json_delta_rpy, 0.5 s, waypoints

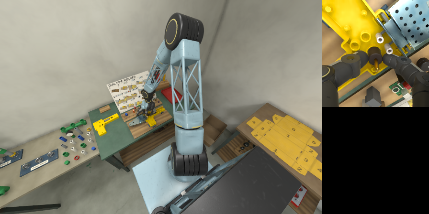R 587 -41 43, 5 7 -100, 63 77 9, 22, tips 0 -24 176, 30 100 175, 0 22 178, -30 103 174. Base. Camera 6 164 876, 55 -32 -77, -51 -86 0

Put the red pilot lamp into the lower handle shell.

{"arm": {"position": {"x": -0.1, "y": 0.1, "z": 0.3}, "grip": 0.17, "thumb": {"thumb_x": 0.0, "thumb_y": -2.6, "thumb_z": 0.0}, "index": {"index_x": 0.0, "index_y": 17.6, "index_z": -11.7}, "middle": {"middle_x": 0.0, "middle_y": 0.9, "middle_z": 0.0}, "ring": {"ring_x": 0.0, "ring_y": 12.0, "ring_z": -8.4}}}
